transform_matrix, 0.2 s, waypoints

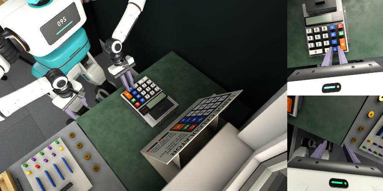R 320 -220 87, 0 0 -100, 0 -100 0, 70. L 441 38 44, 33 -10 -94, -29 -96 0, 21. Base. Camera 830 -403 905, -30 43 -85, 85 52 -3
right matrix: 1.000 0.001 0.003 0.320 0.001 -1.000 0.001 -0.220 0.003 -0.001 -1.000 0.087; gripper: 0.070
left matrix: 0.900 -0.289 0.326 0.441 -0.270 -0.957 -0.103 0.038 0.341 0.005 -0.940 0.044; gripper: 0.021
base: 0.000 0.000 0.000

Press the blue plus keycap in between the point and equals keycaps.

left matrix: 0.900 -0.288 0.327 0.441 -0.269 -0.957 -0.104 0.037 0.343 0.006 -0.939 0.036; gripper: 0.000
